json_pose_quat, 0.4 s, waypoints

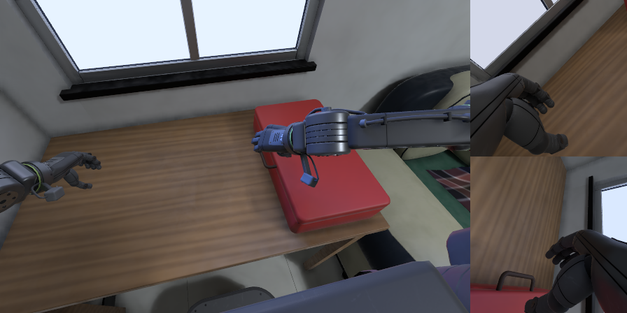R 437 -183 207, 38 -31 -87, 53 84 -7, 60, tips 12 3 105, 18 76 105, 3 76 105, -10 76 103, -23 77 91. L 484 283 173, 15 -13 -98, -95 25 -18, 39, tips 12 -13 105, 18 -65 105, 3 -65 106, -11 -65 102, -23 -67 92. Base. Head -12 52. Camera 126 -15 622, 60 -13 -79, -21 -98 0
{"right": {"position": [0.437, -0.183, 0.207], "rotation": [0.233, 0.259, 0.932, -0.104], "gripper": 0.060, "thumb": [0.012, 0.003, 0.105], "index": [0.018, 0.076, 0.105], "middle": [0.003, 0.076, 0.105], "ring": [-0.010, 0.076, 0.103], "little": [-0.023, 0.077, 0.091]}, "left": {"position": [0.484, 0.283, 0.173], "rotation": [0.018, -0.604, 0.791, -0.098], "gripper": 0.039, "thumb": [0.012, -0.013, 0.105], "index": [0.018, -0.065, 0.105], "middle": [0.003, -0.065, 0.106], "ring": [-0.011, -0.065, 0.102], "little": [-0.023, -0.067, 0.092]}, "base": [0.000, 0.000, 0.000], "head": [-0.211, 0.906]}

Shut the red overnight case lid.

{"right": {"position": [0.425, -0.186, 0.231], "rotation": [0.203, 0.348, 0.913, -0.061], "gripper": 0.071, "thumb": [0.012, -0.002, 0.105], "index": [0.018, 0.081, 0.105], "middle": [0.003, 0.081, 0.105], "ring": [-0.010, 0.082, 0.103], "little": [-0.024, 0.081, 0.089]}, "left": {"rotation": [0.019, -0.604, 0.791, -0.098], "thumb": [0.013, -0.014, 0.105]}}
